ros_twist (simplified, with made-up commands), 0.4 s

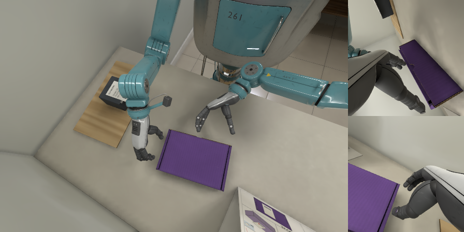R 588 -170 127, 5 33 -94, 100 -8 2, 58, tips 15 10 124, 21 83 125, 4 83 125. L 458 6 103, 90 22 -39, -22 97 3, 96, tips 15 12 123, 21 -106 124, 4 -106 125. Base. Camera 641 -24 657, -31 -22 -93, -35 93 -10

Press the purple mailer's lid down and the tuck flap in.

right_twist: {linear: {x: 0.015, y: 0.024, z: -0.080}, angular: {x: 0.09, y: 0.05, z: 0.11}}
right_gripper: {position: 0.058}
right_thumb: {thumb_x: 0.000, thumb_y: 0.000, thumb_z: 0.000}
right_index: {index_x: 0.000, index_y: 0.000, index_z: 0.000}
right_middle: {middle_x: 0.000, middle_y: 0.000, middle_z: 0.000}
left_twist: {linear: {x: -0.006, y: 0.016, z: -0.027}, angular: {x: 0.11, y: -0.33, z: 0.00}}
left_gripper: {position: 0.096}
left_thumb: {thumb_x: 0.000, thumb_y: 0.000, thumb_z: 0.000}
left_index: {index_x: 0.000, index_y: 0.000, index_z: 0.000}
left_middle: {middle_x: 0.000, middle_y: 0.000, middle_z: 0.000}
cmd_vel: {linear: {x: 0.000, y: 0.000}, angular: {z: 0.000}}
